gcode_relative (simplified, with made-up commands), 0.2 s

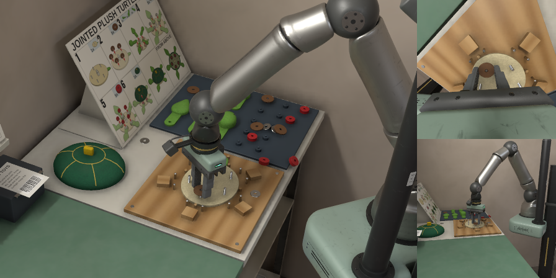R 277 398 37, 0 0 -100, 98 20 0, 32. Base. Camera -821 904 1104, 72 -34 -61, -38 -92 6

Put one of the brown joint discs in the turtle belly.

G91 G1 X0.0 Y0.1 Z-7.1 A0.0 B0.0 C0.0 S22.4
